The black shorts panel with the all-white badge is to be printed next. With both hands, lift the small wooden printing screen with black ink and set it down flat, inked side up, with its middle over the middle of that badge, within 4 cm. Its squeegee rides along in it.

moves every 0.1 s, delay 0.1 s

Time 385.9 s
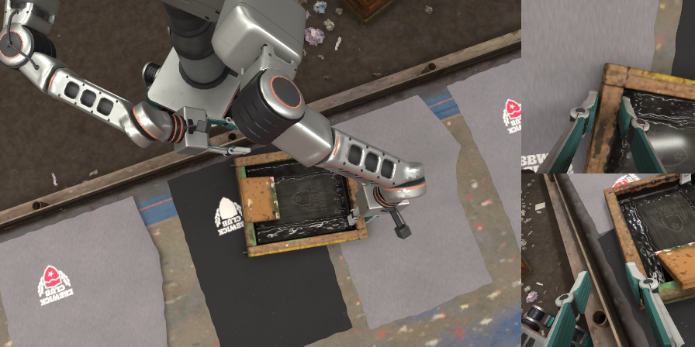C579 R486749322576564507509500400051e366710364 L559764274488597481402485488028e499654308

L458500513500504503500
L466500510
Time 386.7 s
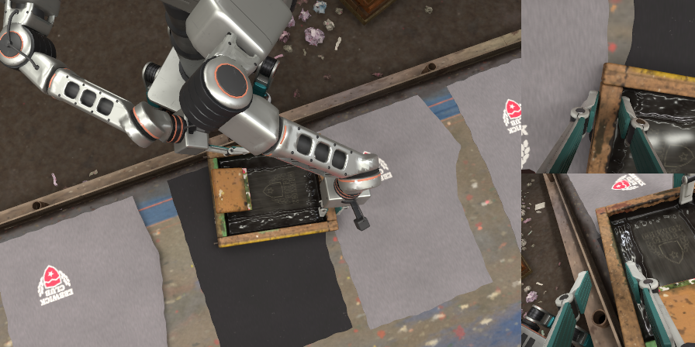C579 R486749322576565507509500400051e366710364 L544764278497598482401495490027e478654313

hold
hold
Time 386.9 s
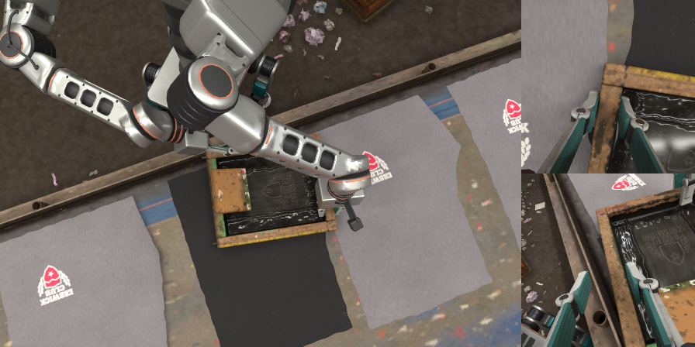C579 R486749322576565507509500400051e366710364 L543764278500598483401498490027e475656314

L500500501
hold
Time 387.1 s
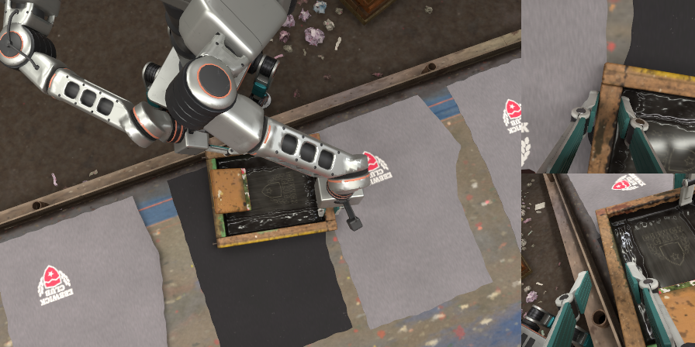C579 R486749322576565506509500400051e365710364 L543764278500598483401498490026e475656314

R499501500
R498505496500498500500e504499499 L500500501500502500500
R497510493500496500500e506497499
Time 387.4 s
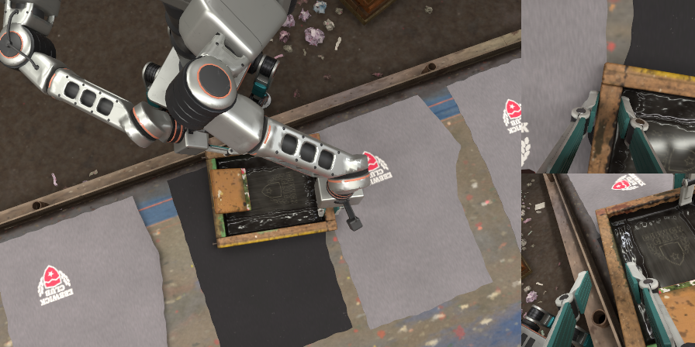C579 R486750322576565507509500400051e366710364 L543764278500598483401498490026e475656314

R498519491500495500500e511497498 L500499500500501500500
R501526492500496500500e512500499 L500499500500500500500
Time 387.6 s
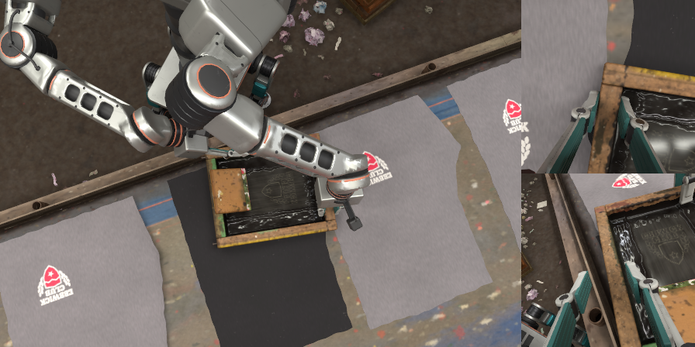C579 R485752320576564509512500401051e367710364 L543764278500599483401498490026e475656314

R503528495e511501499 L501499500500499500500
R505525498e510500499
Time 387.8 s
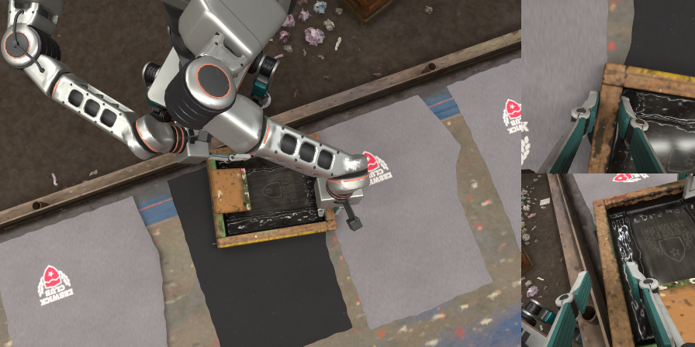C579 R486757319576564511514500401051e370710363 L543764278501599483401499489026e474656314

R505519500e507499499 L501499500500499500500
R504514501500500500500e506499499
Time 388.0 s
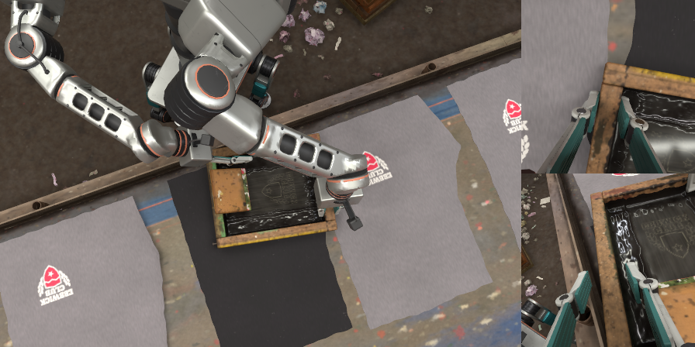C579 R487761319576564511514500401051e371710363 L543764278501598483401499487026e474656314

R502508500
R501504500
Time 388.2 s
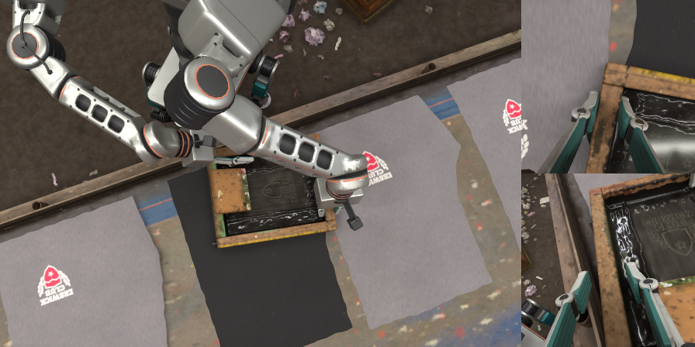C579 R487762319576564511515500401051e372710363 L543764278501598483401499487026e474656314

hold
hold
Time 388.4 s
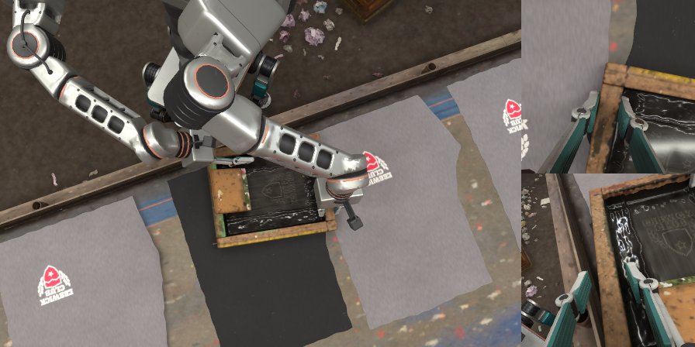C579 R487763319576564512515501401051e372710363 L543764278501598483401499487026e474656314

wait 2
L502500499
L503500499
hold
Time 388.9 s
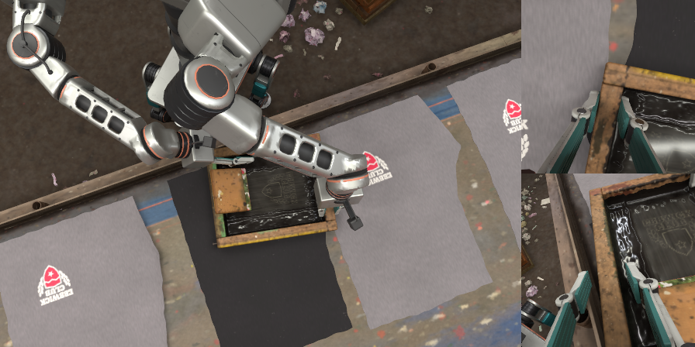C579 R487763319576564512515501401051e372710363 L543764278501598483401499487026e474656314

hold
hold
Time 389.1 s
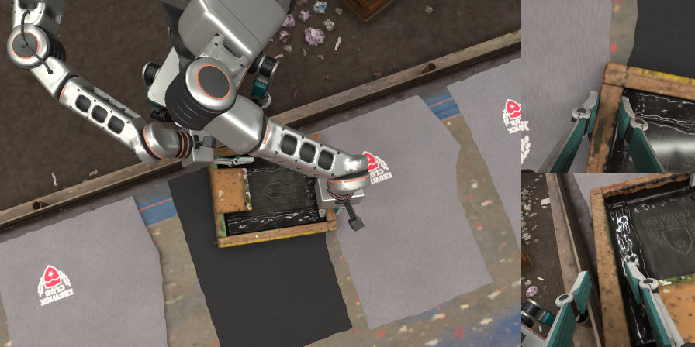C579 R487763319576564512515501401051e372710363 L544764278501599483401499487026e475656313

R501502500499500501460
R501500500499500501460
R501500500499500500460
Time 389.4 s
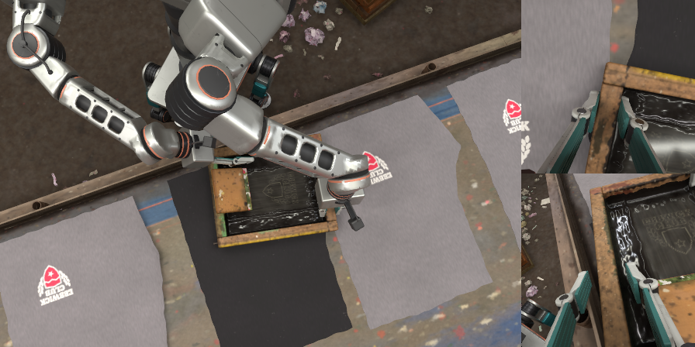C579 R487763319576564512515501401051e372710363 L544764278501599483401499487026e475656313

R501499500499500500460 Le505493501
R500499501500500500474 Le515479504
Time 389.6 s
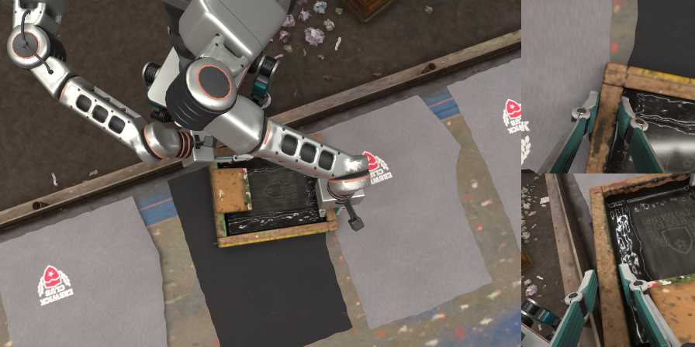C579 R488763319576564511515500401026e372710363 L544764278501599483401499487026e475656313

Le528466507
Le536461509
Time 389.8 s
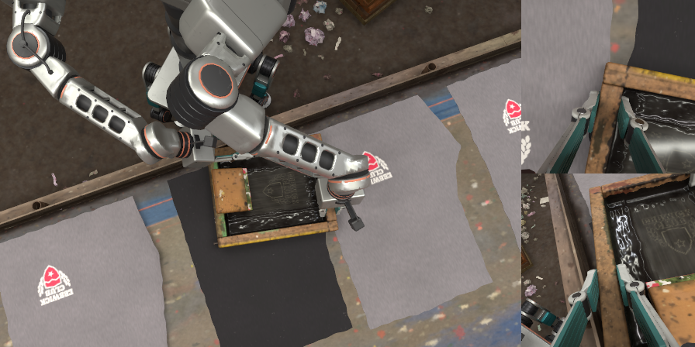C579 R488763319576564511515500401026e372710363 L544764278501599483401499487026e477654314

Le541461511
Le544464512
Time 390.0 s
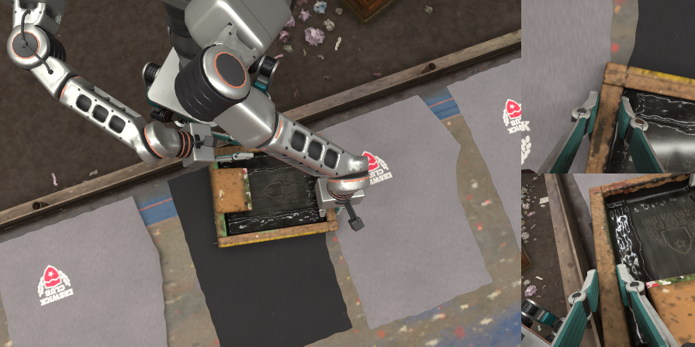C579 R488763319576564511514500401026e372709363 L544764278501599483401499487026e485644316

Le545468513
Le546472513
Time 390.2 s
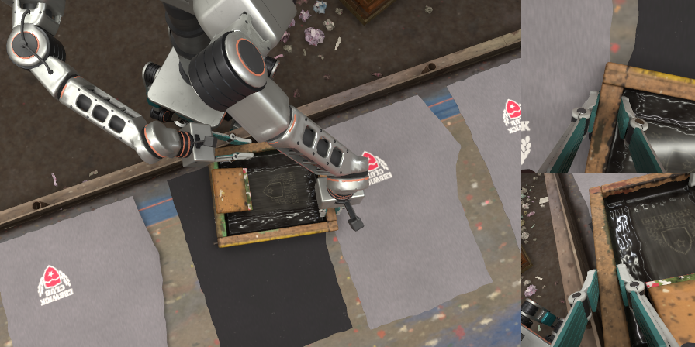C579 R488763319576564511514500401026e372710363 L544764278502598483401499487026e493638318

Le545477513
Le543481512
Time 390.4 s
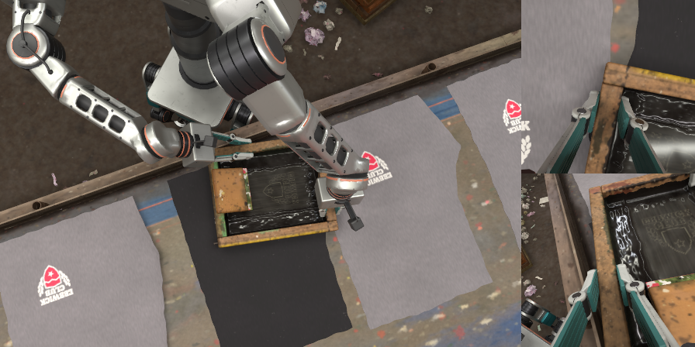C579 R488763319576564511514500401026e372709363 L544764278502598483401499487026e500634321

Le541484512
Le538487511
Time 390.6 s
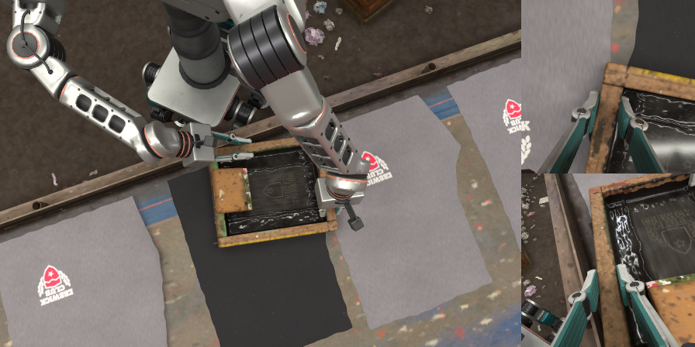C579 R488763319576565511514500401026e372709363 L544764278502598483401499487025e504632322

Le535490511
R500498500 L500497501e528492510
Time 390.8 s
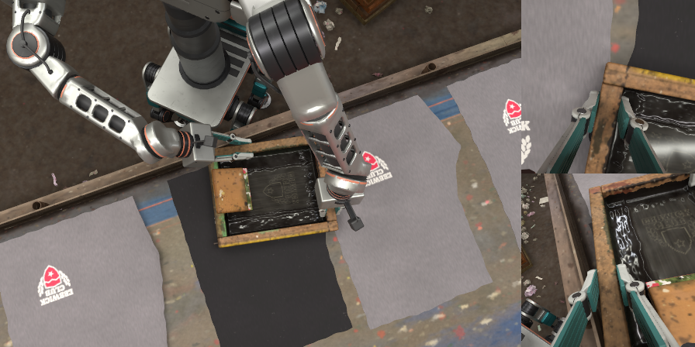C579 R488763319576565511514500401026e372709363 L544764278502598483401499487025e513629325

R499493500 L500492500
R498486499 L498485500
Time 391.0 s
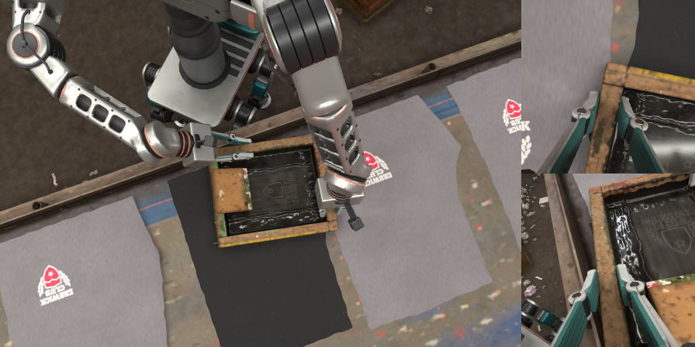C579 R488762319576564511514500401026e372709363 L544764278502598483401499487026e516628326

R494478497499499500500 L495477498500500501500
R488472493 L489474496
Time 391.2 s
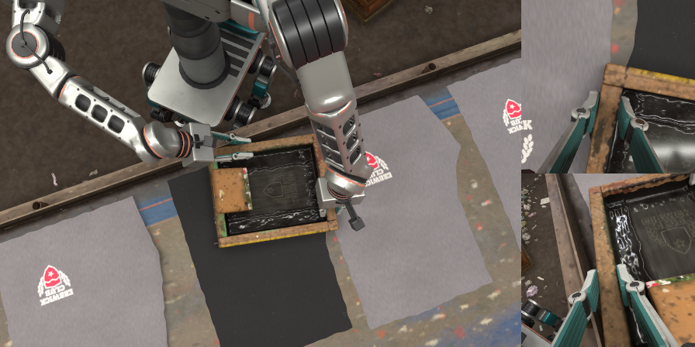C579 R487760319575565512514502401026e372707363 L544761277501598482401499488027e515626328

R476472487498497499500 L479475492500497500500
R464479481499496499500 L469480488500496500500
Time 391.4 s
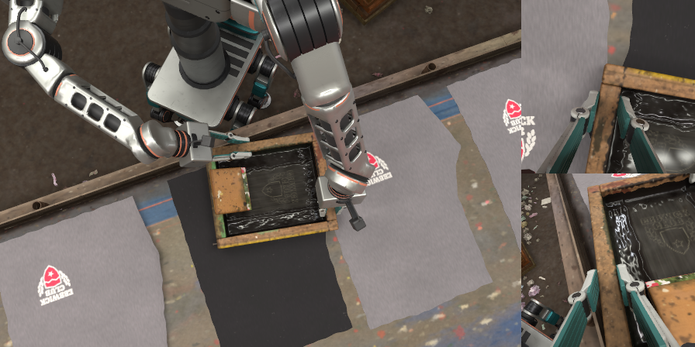C579 R485755318576564512515500401027e369704362 L542756277501598482401498487027e510623330

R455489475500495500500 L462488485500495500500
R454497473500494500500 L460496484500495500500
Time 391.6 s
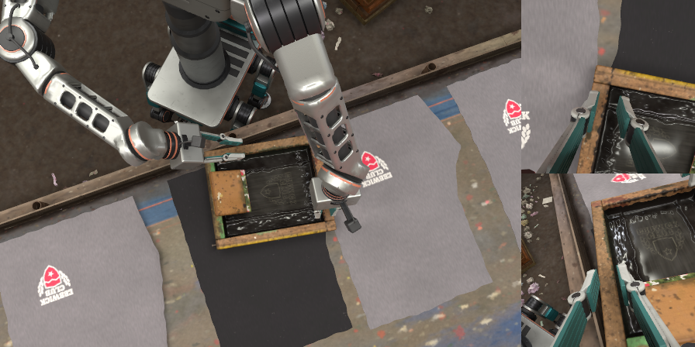C579 R478751314575564513517500402012e367703362 L536752274501598482401499484027e502623330

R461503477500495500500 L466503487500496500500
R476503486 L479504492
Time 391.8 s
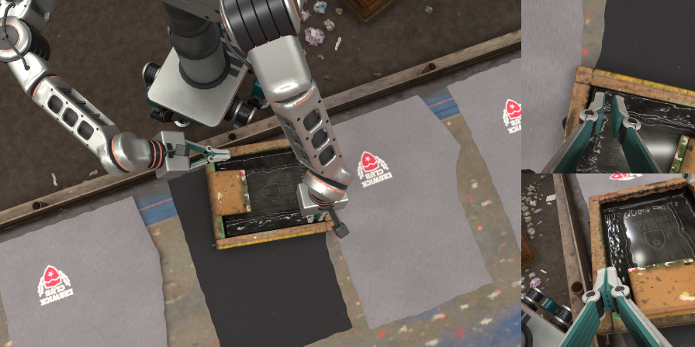C579 R470751309575564516521500402000e366702363 L529752272502598482402499481000e495625330

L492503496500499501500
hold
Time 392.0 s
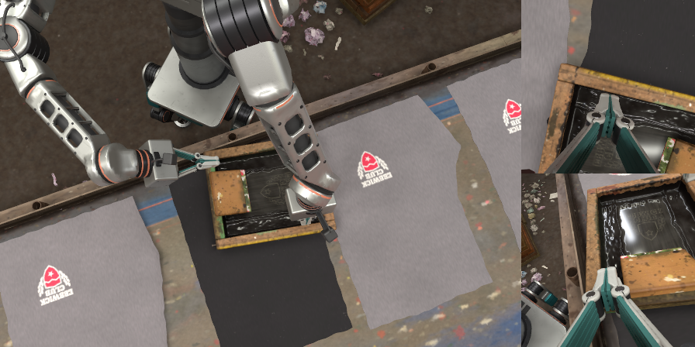C579 R466751307575564517522500403000e366703363 L525753270503598483402499480000e493626329

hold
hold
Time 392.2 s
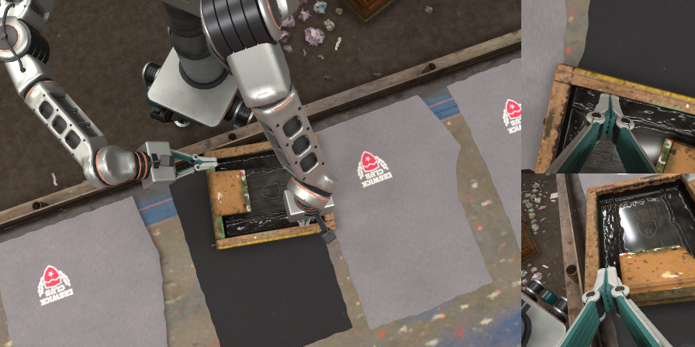C579 R466751307575564517522500403000e366702363 L525753270502598483402498479000e494626329

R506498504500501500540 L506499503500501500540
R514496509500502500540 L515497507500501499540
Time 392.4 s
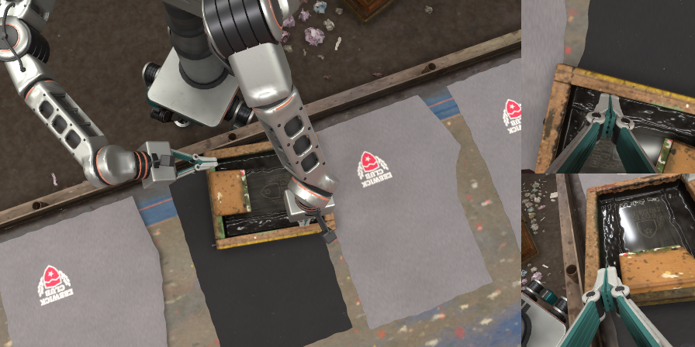C579 R466752307575564517522500403000e366702363 L525753270502598482402498480000e494625329

R526494517500503500540 L527495512500502499540
R535494523500504500530 L535495515500503499540
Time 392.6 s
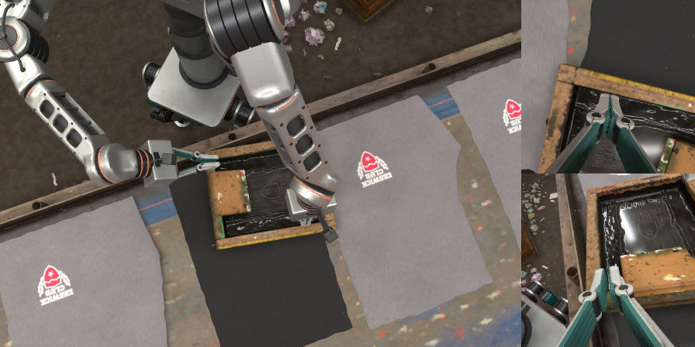C579 R469751309575564516521500402029e366702363 L528752271502598482402499480009e497624330

R539502524500504500500 L537504516501503499528
R537513522500504500500 L533516515501503499500
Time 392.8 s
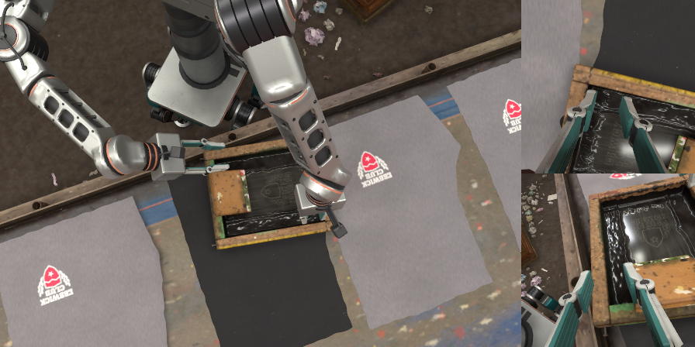C579 R473750312575564515519500402046e366702363 L533751273502598482402499482040e500623330

R527524515 L522526510
R516529508 L512529504
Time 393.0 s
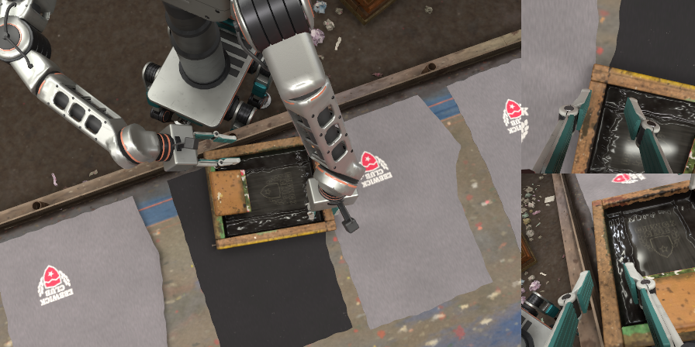C579 R482753317575565513516500401046e368704363 L540755277502599483401500484049e509624329

R508527503 L504525500
R504521501 L501519499
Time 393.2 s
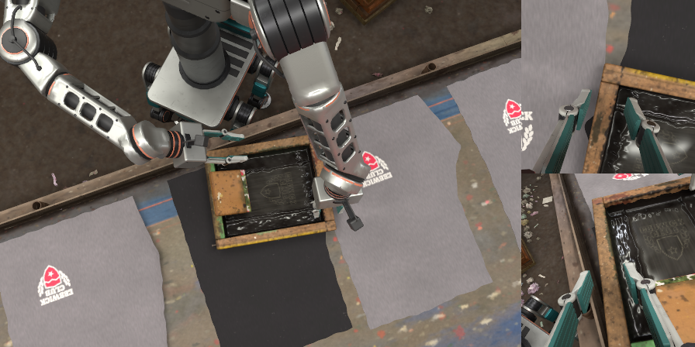C579 R484758318576564512516500401046e370708363 L542760277502599483401500484049e512627326

R502512501 L500511499
R501505500
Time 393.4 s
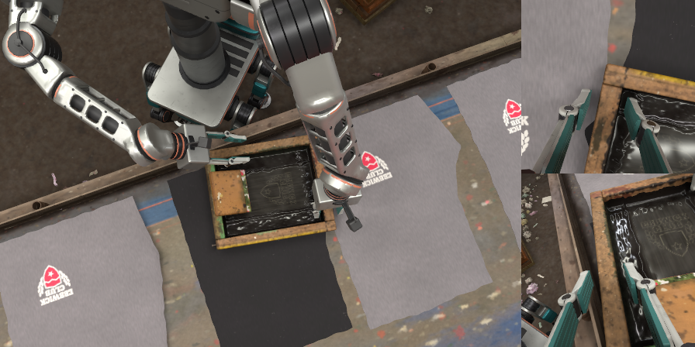C579 R485761318576564512516500401046e371709363 L542763277503599483401500484049e513628325

hold
hold
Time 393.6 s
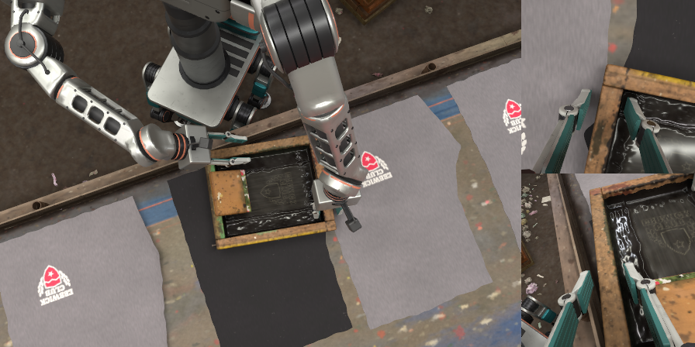C579 R485762318576564512516500401046e371709363 L542764277503599483401500484049e513628325

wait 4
L499501500
hold
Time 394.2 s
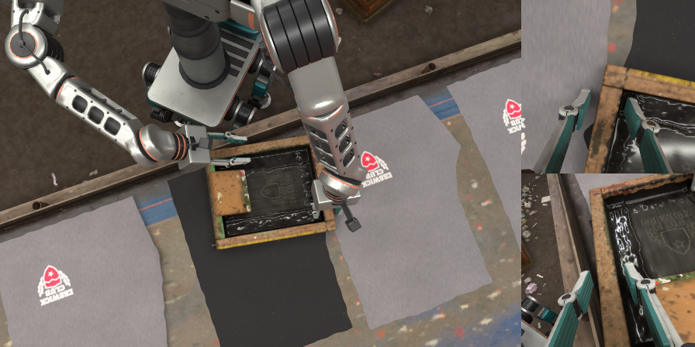C579 R485762318576564512516500401046e371709363 L542764277503599483401500484049e513628325

hold
hold
